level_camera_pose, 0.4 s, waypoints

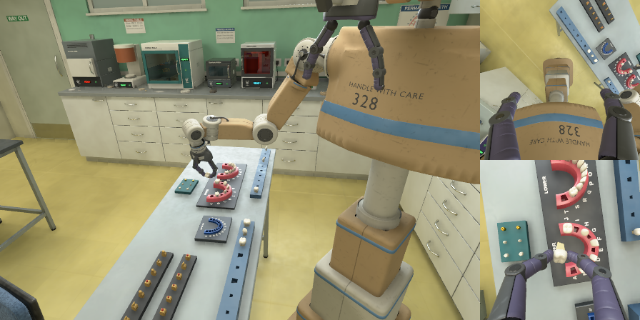R -154 578 979, 11 95 28, 94 -1 -34, 16, tips 0 -17 146, 0 16 146. L 187 104 527, 0 100 0, -67 0 75, 126, tips 0 75 146, 0 -74 147. Base. Camera 679, -1 46 89, 100 3 0
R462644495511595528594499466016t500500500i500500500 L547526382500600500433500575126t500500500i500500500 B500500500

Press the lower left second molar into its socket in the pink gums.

R469644517501600501562500421002t500512496i500481493
